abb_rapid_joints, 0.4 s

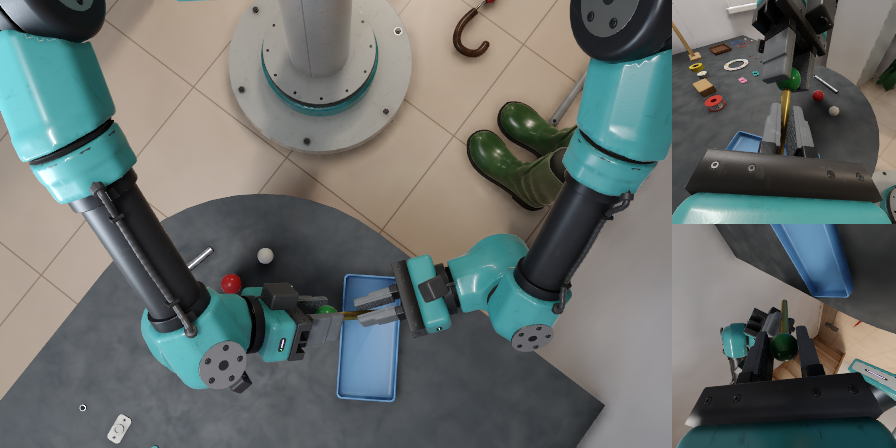R joints -11 51 76 44 55 -167, 696 5 959, 0 82 -57, -50 -49 -72, 31. L joints 3 52 85 78 62 28, 690 62 937, 24 -96 -14, -94 -19 -28, 11. Camera 651 25 1759, -10 0 -100, 4 100 0
T_ROB_R: MoveAbsJ [-10.6,50.8,76.5,44.5,54.5,-166.8], vmax, fine, tool0;
T_ROB_R: g_MoveTo 30.6;
T_ROB_L: MoveAbsJ [2.9,51.8,84.7,78.2,62.0,28.1], vmax, fine, tool0;
T_ROB_L: g_MoveTo 11.1;

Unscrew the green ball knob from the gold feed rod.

T_ROB_R: MoveAbsJ [-10.5,50.7,76.5,44.7,54.4,-167.4], vmax, fine, tool0;
T_ROB_R: g_MoveTo 41.6;
T_ROB_L: MoveAbsJ [2.9,51.7,84.8,78.2,61.7,28.2], vmax, fine, tool0;
T_ROB_L: g_MoveTo 0.0;
